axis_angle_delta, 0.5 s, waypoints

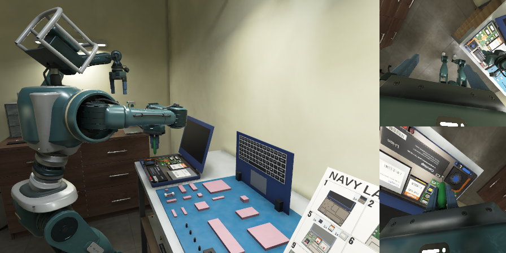R 469 -53 121, 1 1 -100, -26 96 1, 17. L 472 250 406, 0 0 -100, 0 -100 0, 110. Base. Camera -335 -930 490, 77 60 -21, 62 -79 -1

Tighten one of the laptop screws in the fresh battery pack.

right position: 0.0 0.0 -0.6; rotation: 0.00 0.00 1.00 19.7; gripper: 0.0
left position: 0.0 0.0 0.0
base: 0.0 0.0 0.0
